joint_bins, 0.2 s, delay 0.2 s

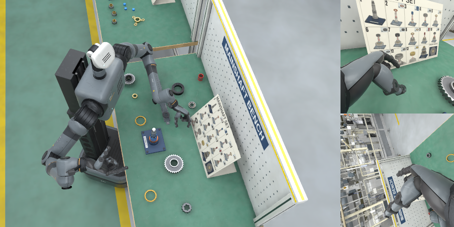R joints -31 43 77 122 -56 68 -72, 317 -422 586, 61 67 42, 71 -23 -67, 71, tips 17 -13 122, 29 105 124, 6 43 75, -13 40 67. L joints 11 52 -53 120 -2 -47 118, 513 87 79, 21 -64 -74, -91 -41 9, 36, tips 17 -11 124, 27 -82 125, 6 -43 74, -13 -40 66. Torso joints 701. Base. Camera 612 -867 1922, -9 48 -87, 95 30 6

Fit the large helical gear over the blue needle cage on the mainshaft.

136 129 94 130 149 99 174 188 128 128 128 128 128 128 128 128 128 128 128 128 128 128 128 128 129 128 128 95 128 128 128 128 128 128 128 128 128 128 128 128 127 128 128 128
